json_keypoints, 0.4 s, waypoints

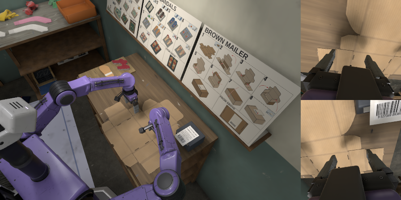R 543 -157 897, 2 8 -100, -27 -96 -8, 94. L 611 85 895, -3 -8 -100, -27 -96 9, 94. Base. Camera 110 -479 1884, 48 40 -78, 63 -78 -1
{"right": {"points": [541.4, -166.7, 1016.3, 558.8, -102.8, 901.1, 527.7, -212.1, 892.2]}, "left": {"points": [615.1, 94.5, 1014.8, 595.8, 30.3, 900.2, 627.0, 139.5, 890.4]}, "base": [0.0, 0.0, 0.000]}

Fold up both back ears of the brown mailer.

{"right": {"points": [555.7, -165.4, 956.1, 573.4, -104.2, 839.5, 542.2, -213.6, 833.0]}, "left": {"points": [626.9, 85.2, 955.1, 609.8, 23.9, 838.5, 640.8, 133.4, 832.1]}, "base": [-0.1, 0.0, 0.000]}
